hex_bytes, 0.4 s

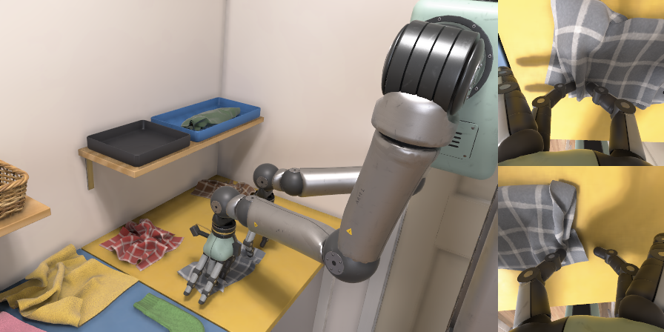R 83 727 1049, -3 100 2, 59 0 81, 42, tips 0 -33 146, 23 102 129, 0 27 146, -23 103 129. L -22 728 895, -3 100 2, 55 0 83, 12, tips 0 17 144, 23 -99 132, 0 -13 146, -23 -98 133. Base. Camera 1549, 3 41 91, 100 -8 0

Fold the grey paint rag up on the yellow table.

7F581478B807812800AF08008217F08008008008008008008008008007F67EE7857F2818800C958008657FE8007E37E08007818018007F47F6800800800
